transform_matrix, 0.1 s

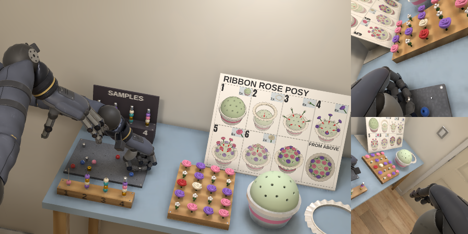R 502 -127 362, 0 0 -100, 100 0 0, 96, tips 15 -12 123, 21 106 124, 4 106 125, -13 107 122, -28 104 102. L 722 158 7, 0 0 -100, -100 -6 0, 1, tips 17 -34 106, 19 -56 107, 7 -43 72, -10 -40 65, -21 -39 58. Camera 459 -1225 1162, 21 81 -56, 98 -17 11
right matrix: 0.001 1.000 -0.001 0.502 1.000 -0.001 0.000 -0.127 0.000 -0.001 -1.000 0.362; gripper: 0.096; thumb: 0.015 -0.012 0.123; index: 0.021 0.106 0.124; middle: 0.004 0.106 0.125; ring: -0.013 0.107 0.122; little: -0.028 0.104 0.102
left matrix: 0.061 -0.998 0.000 0.722 -0.998 -0.061 0.000 0.158 0.000 0.000 -1.000 0.007; gripper: 0.001; thumb: 0.017 -0.034 0.106; index: 0.019 -0.056 0.107; middle: 0.007 -0.043 0.072; ring: -0.010 -0.040 0.065; little: -0.021 -0.039 0.058

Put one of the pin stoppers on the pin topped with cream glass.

right matrix: 0.001 1.000 0.000 0.502 1.000 -0.001 0.000 -0.127 0.000 0.000 -1.000 0.362
left matrix: 0.074 -0.997 0.014 0.716 -0.997 -0.074 0.000 0.152 0.001 -0.014 -1.000 0.033; gripper: 0.000; thumb: 0.017 -0.037 0.105; index: 0.018 -0.054 0.106; middle: 0.007 -0.043 0.070; ring: -0.010 -0.040 0.063; little: -0.021 -0.039 0.057
